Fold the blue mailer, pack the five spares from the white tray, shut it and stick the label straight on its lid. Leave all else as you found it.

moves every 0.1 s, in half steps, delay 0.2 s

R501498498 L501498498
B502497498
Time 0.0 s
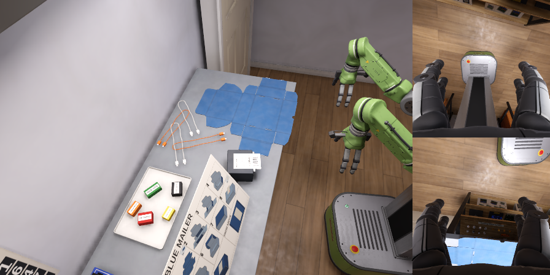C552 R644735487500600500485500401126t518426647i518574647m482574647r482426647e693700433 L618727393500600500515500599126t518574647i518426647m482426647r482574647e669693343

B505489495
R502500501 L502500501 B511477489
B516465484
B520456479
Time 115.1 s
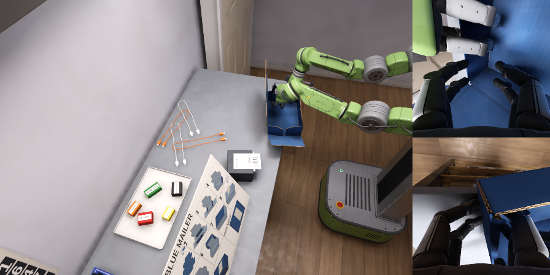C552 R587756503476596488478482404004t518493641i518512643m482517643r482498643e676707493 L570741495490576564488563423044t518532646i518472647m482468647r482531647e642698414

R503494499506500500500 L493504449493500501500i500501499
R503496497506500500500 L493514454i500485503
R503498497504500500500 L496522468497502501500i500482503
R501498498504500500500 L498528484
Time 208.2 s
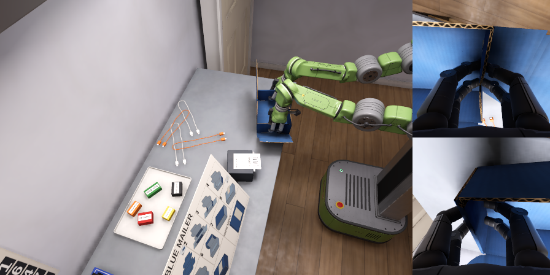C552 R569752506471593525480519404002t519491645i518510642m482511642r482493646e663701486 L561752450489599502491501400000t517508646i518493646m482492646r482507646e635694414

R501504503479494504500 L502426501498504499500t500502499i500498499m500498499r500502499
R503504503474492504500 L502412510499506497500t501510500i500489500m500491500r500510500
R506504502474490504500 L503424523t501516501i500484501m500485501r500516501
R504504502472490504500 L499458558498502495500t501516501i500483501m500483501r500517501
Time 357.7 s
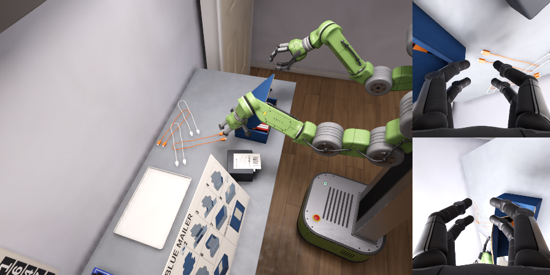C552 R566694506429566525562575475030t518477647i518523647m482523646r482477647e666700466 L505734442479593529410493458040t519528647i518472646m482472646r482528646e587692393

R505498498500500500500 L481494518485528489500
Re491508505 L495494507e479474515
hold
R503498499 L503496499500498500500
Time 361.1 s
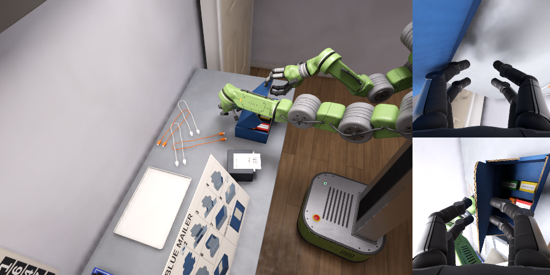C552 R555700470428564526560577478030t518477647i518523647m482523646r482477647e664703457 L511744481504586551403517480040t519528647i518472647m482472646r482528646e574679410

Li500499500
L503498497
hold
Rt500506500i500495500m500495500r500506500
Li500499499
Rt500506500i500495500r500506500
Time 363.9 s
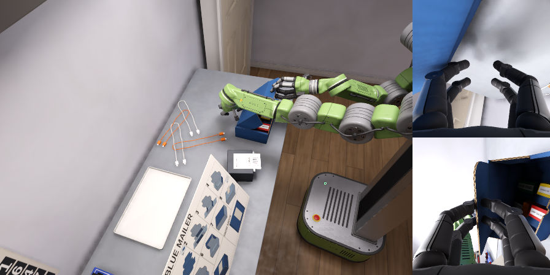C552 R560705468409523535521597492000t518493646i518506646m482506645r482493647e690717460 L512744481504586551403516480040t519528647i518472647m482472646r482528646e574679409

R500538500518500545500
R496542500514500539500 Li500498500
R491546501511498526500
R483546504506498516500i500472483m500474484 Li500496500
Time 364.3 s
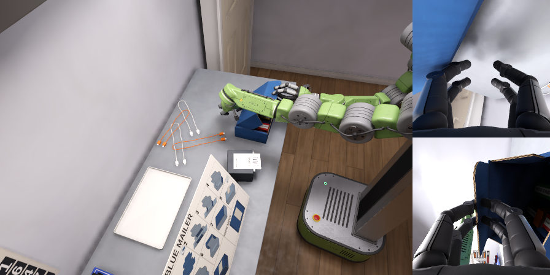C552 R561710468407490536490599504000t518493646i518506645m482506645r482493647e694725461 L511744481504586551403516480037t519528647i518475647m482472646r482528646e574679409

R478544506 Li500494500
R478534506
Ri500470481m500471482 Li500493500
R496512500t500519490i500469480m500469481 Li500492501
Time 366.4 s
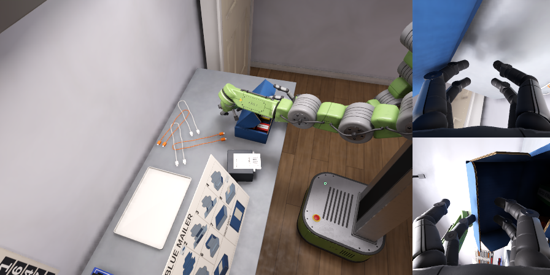C552 R557719469409479534480598507082t518435647i518533647m482532647r482482650e690728460 L511744481504586551403517480041t519528647i518471647m482472646r482528646e574679409

R502500501484502456500t500494499
R502500501482500449500t500494499 Li500497500
R500502500481500447500t500494499e480450496 Li500498500e500504500
R498502499478500443500t500493498
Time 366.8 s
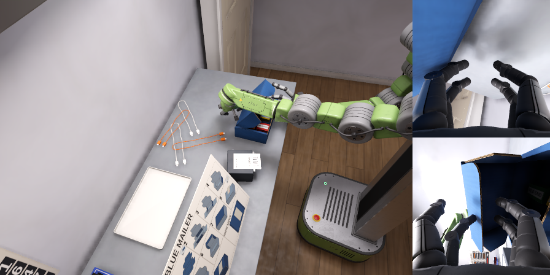C552 R557719469407502537501600499091t518427646i518534647m482533647r482483650e691723460 L511744481504586551403517480042t519528647i518471647m482472646r482528646e574679409

R496502500478500439500t500493497
R496502498477498436500t500492496
R496500498476498438500
R498498499476500438500
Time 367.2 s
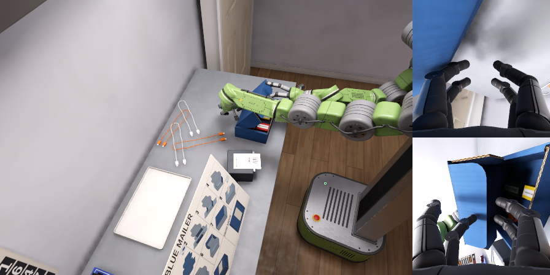C552 R557720469416543533540590484099t518419644i518534647m482533647r482485649e681714458 L511744481504586551403517480040t519528647i518472647m482472646r482528646e574679409

R497496501478500439500
R499494502486500457500 Li500498500
hold
R504500502498500495500r500498501
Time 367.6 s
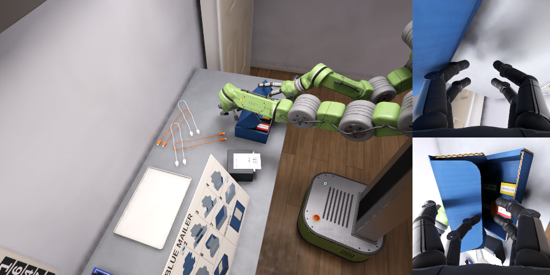C552 R556721468441578522573563472104t518414641i518534647m482533647r482491647e662704458 L511744481504586551403517480041t519528647i518471647m482472646r482528646e574679409

Li500499500
hold
hold
Rt500507503
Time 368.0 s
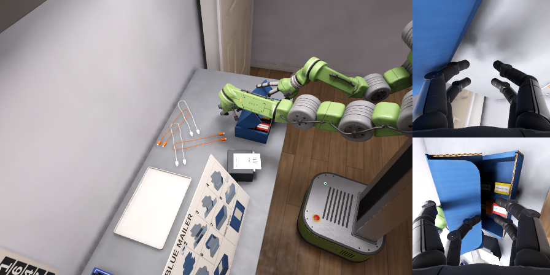C552 R557721468445581521575559471104t518414641i518534647m482533647r482491647e662703458 L511744481504586551403517480040t519528647i518472647m482472646r482528646e574679409

Rt500509503r500498501 Li500498501
Rt500509503
Rt500510502
Rt500511502
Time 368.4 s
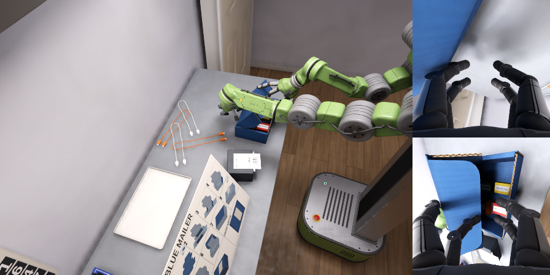C552 R557721468445581521575559471095t518423644i518534647m482533647r482492647e661703458 L511744481504586551403517480040t519528647i518472647m482472646r482528646e574679409

Rt500512502
Rt501514502 Li500499500
Rt501515501
Rt501515501
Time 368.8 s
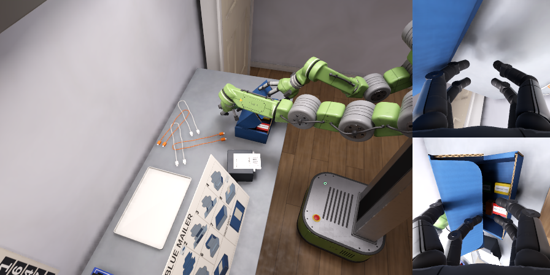C552 R557721469445581521575559471084t518433646i518534647m482533647r482494647e661703458 L511744481504586551403517480041t519528647i518471647m482472646r482528646e574679409

Rt500509501 Li500499499
Rt500501502
hold
R503504499501502503500
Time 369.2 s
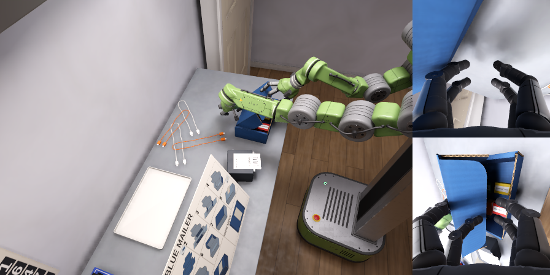C552 R557721469445581521576559471076t519442647i518534647m482533647r482496646e661703458 L511744481504586551403517480040t519528647i518472646m482472646r482528646e574679409

R510520496505502513500t499490498
R518538493509500525500t499485496
R523548492513500531500t498482494 Li500498501
R520548493514500534500t499487495
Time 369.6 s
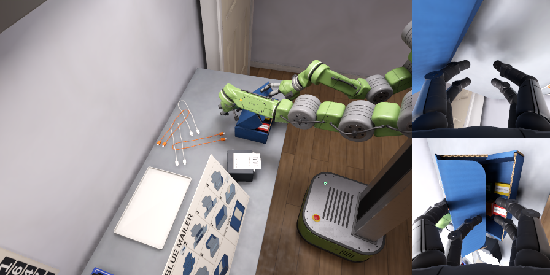C552 R558724468438575524570566473086t518432646i518534647m482533647r482494647e669707458 L511744481504586551403517480040t519528647i518473646m482472646r482528646e574679409

R518548494512500533500t500498499
R516548494511500531500t501512504 Li500497501
R513542495510500524500
R510536496506500516500t501520506
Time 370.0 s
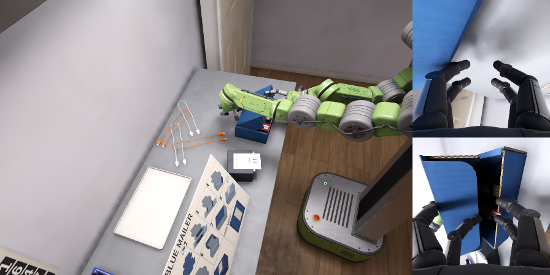C552 R562734467423556530553583479096t518422642i518534647m482533647r482493647e685715459 L511744481504586551403517480040t519528647i518472647m482472646r482528646e574679409

R506524496t501524505 Li500498500
R503512499t501524504
Rt501519503
Rt501507502
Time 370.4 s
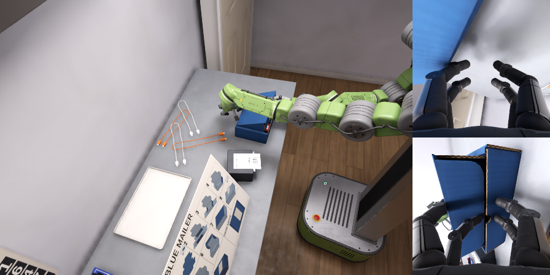C552 R563738466419550531547587482075t519443648i518534647m482533647r482495646e689716460 L511744481504586551403517480040t519528647i518472647m482472646r482528646e574679409

Rt500495501
R502502501497500497500
R510502498490500478500t499487496
R520502493485502459500t499491497 Li500497500
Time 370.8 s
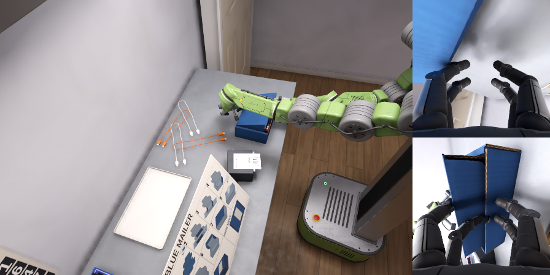C552 R563739466420551531547586482075t519443649i518534647m482533647r482494646e689716460 L511744481504586551403517480040t519528647i518472647m482472646r482528646e574679409

R519496491484500456500t499494497
R514490493484500461500t500500499 L501496498
R513490495485500463500t500502500 L493474497
R511490494487500464500t500505502 L486448492499502502500
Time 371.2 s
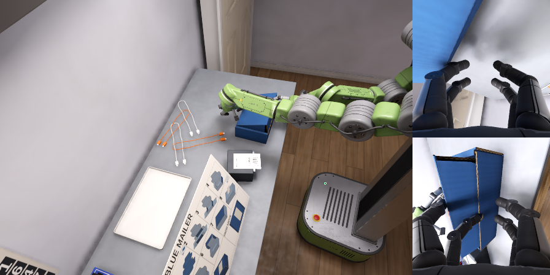C552 R567739465437574524568568473086t518432645i518534647m482533647r482490648e681712458 L511744481505586551403517480041t519528647i518471647m482472646r482528646e574679409

R510496496487500464500t500507503 L486426477490504504500i500501500
R510500496487500464500t500509504 L494424463482502507500i500502500
R510504496487500464500t500509504 L499448471484500506500
R509508495486500466500
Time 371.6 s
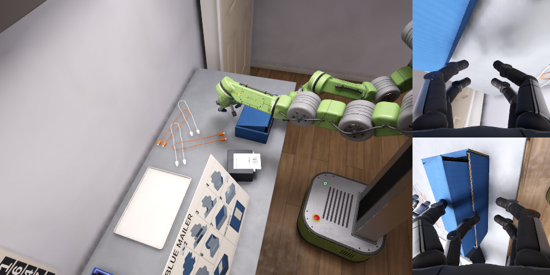C552 R570738464458589517583546468083t518435647i518534647m482533647r482490648e670706458 L508731477502589545403512480042t519528647i518471647m482472646r482528646e574675409

R507516499485500468500t500504502
R505520498488500471500t500500499
R504514500493500482500t500497497
Rt500497495
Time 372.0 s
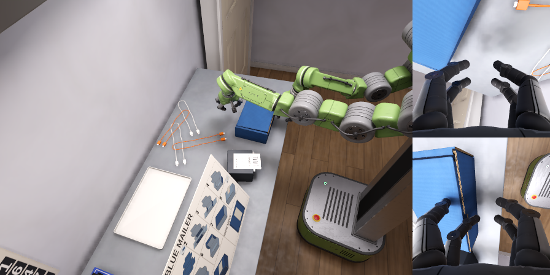C552 R571742463479597508591522465081t518437649i518534647m482533647r482490648e659700458 L508729475501591542403511480040t519528647i518472647m482472646r482528646e574674409

Rt500496495
Rt500495496
Rt500495499
Rt500502503 L503498499
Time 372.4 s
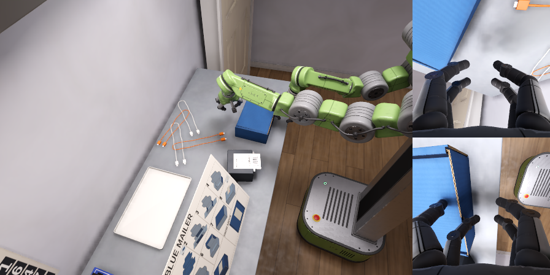C552 R572743463482598507591519464086t518432643i518534647m482533647r482490648e658700459 L508729475501591542403511480040t519528647i518472647m482472646r482528646e574674409

Rt500506504m500501500
Rt500507503
R503486499t500519501i500494499m500494499r500506498 L506492492501488503500t500495500i500505500m500504500r500496500
R503466499t500518501 L511482483503466508500
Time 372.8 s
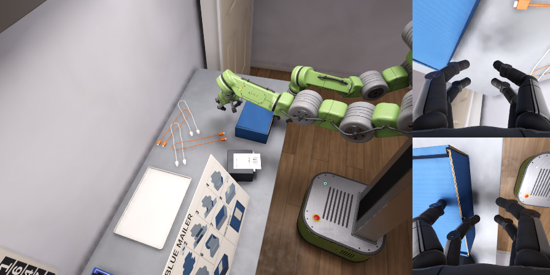C552 R572742463482598507591519464085t518433645i518534647m482533647r482490648e658700459 L508729475502591542403511480040t519528647i518472647m482472646r482528646e574674409

R503450499t500515501 L517474475504450510500t500495500i500505500m500504500r500496500
R501446507t500509500i500495500m500495500 L519468469505440513500t500498500
R495448528502502501500t500507500i500495500m500496500r500501500 L520462463505426515500t500493498i500510497m500509498r500491498
R486456555503506503500t500505500i500495500m500496500 L521460461506414516500t500499500i500501500m500500501r500500501
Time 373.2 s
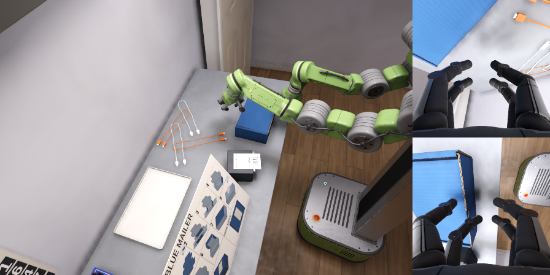C552 R572734463482598507591519464059t518452647i518528646m482527646r482495646e657696459 L510724470481589542414505450030t519523647i518477647m482476646r482524646e586686404

R479470580502510505500t500505500i500495500m500496500 L520460463511412515500m500500501r500499500
R474482598504512506500t500505500i500495500m500496500 L517468464518414510500r500502501
R472486603504512506500t500505500i500495500m500496500 L514482467530422500500
R472486603504512506500t500505500i500495500m500496500 L511494468544430493500
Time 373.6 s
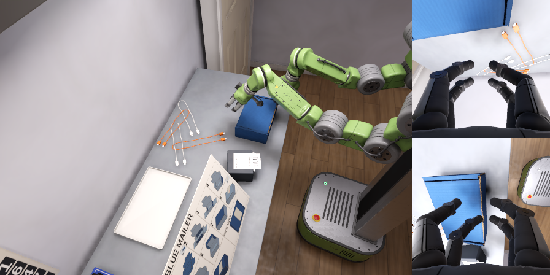C552 R567727479480597509588522459047t518459647i518522647m482522646r482496647e652693463 L513716462451582528459506409027t519521646i518479646m482478647r482522646e601694400

R473486601506512507500t500505500i500495500m500496500 L511502470552436489500
R473486601506512507500t500505500i500495500m500496500 L512504470555438488500
R474486602505514509500t500505500i500495500m500496500 L512506470557438489500
R474486602505514509500t500505500i500495500m500496500e465494542 L512506472557438489500
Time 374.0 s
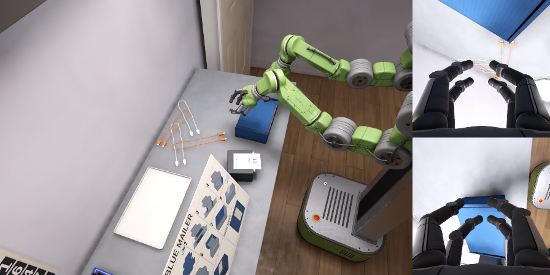C552 R561724501477596513584526452035t518465647i518516647m482518646r482496647e644691471 L515716456442576530507541409027t519522647i518478647m482478647r482522646e608699394

R474486602506512507500t500505500i500495500m500496500e464494545 L513506475557438489500e517518485
R473486601506512507500t500505500i500495500m500496500 L511506474555438488500
R472484603507512509500t500505500i500495500m500496500 L512506472556440491500
R473486601507512509500t500505500i500495500m500496500 L512508477549448492500
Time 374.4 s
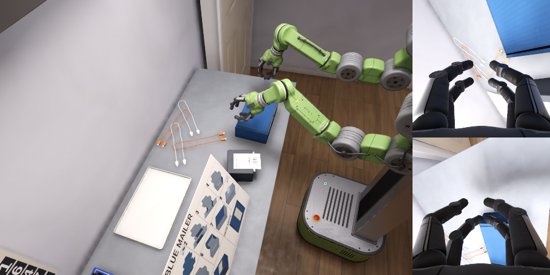C552 R555721523475595518578531445024t518471647i518511647m482513646r482496647e636688481 L517717450434568531547570446028t519522647i518478647m482478647r482522646e615704388

R473486599506512507500t500505500i500495500m500496500 L507502488528472496500
R478486584506510507500t500505500i500496500m500495500 L502500494507492499500
R487492547504506506500t500505500m500495500
R496498514t500505500m500495500 L501500498500500500500
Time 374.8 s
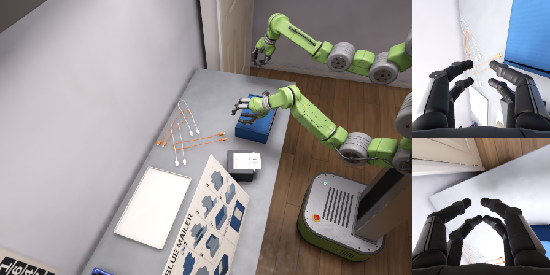C552 R549719544472593523572536440012t518477647i518505647m482510647r482495647e630682491 L518718447429564530559577475028t519522647i518478647m482478647r482522646e620707385

Rt500505500m500495500 L503498499
Rt500505500
Rt500505500
Rt500505500
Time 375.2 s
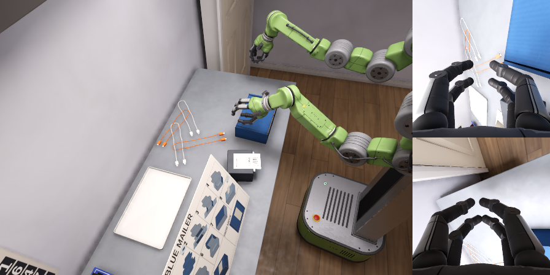C552 R549718546471593524570537440005t518483647i518504647m482507648r482494647e630682492 L518718447429564530559577475028t519522647i518478647m482478647r482522646e620707385

R499500497t500505500 L500500500
Rt500505500
Rt500505500 L501498498
Rt500505500
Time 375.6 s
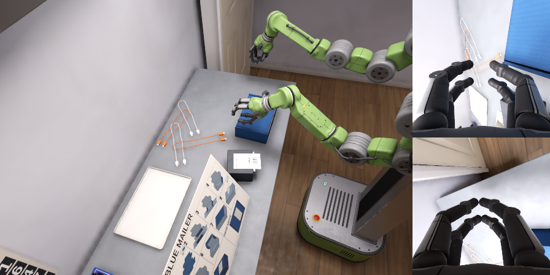C552 R548719546471593524570538440000t518489647i518504647m482507648r482493648e630682492 L518718447430564530559577475028t519522647i518478647m482478647r482522646e619707385

Rt500506500
Rt500504498i500494497m500492496r500508497
Rt500504498i500493497 B495498507
Rt500503498i500494497m500494497r500507497 B483494522
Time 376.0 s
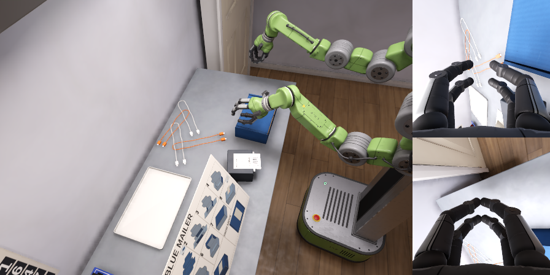C552 R548719546471593524570538440000t518493647i518506647m482506648r482493648e630682492 L518718447429564530559577475028t519522647i518478647m482478647r482522646e619707385

Rt500504498i500493497m500493497r500508497 B470488539
B459483553
Ri500494498m500493497r500507497 B453479562
B450478566
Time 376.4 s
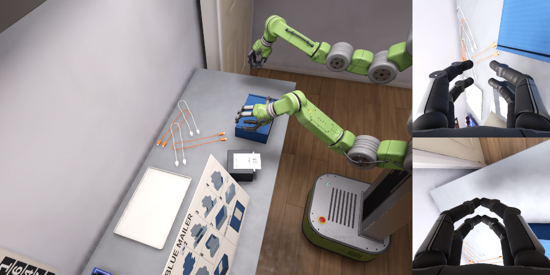C552 R546719531469593521576537447000t518493647i518505647m482506647r482494647e633682485 L525718430427564523562577481028t519522647i518478647m482478647r482522646e634707378

R501502503m500494497 B452479563
Rt500503498r500506497 B459483554
Ri500495497 B470487541
B482493525
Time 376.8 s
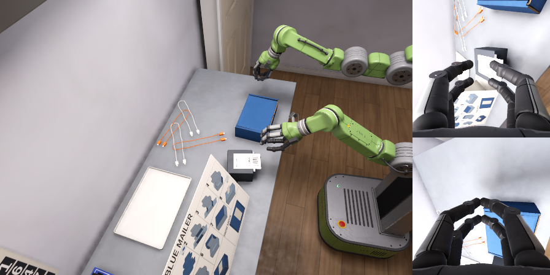C552 R549718504465593515584538462000t518492647i518505647m482506647r482494647e641682475 L547717401424564509563577492028t519522647i518478647m482478647r482522646e661707370

Rm500494497
hold
Rr500505497
Rm500495497
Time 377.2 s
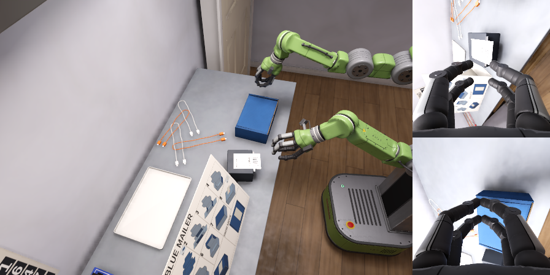C552 R548719498465593514586538466000t518492646i518505646m482506647r482494647e643682473 L552718395423564506564577495028t519522647i518478647m482478647r482522646e667707369

hold
Rt500503499 L509494499
Ri500496498m500495498
hold
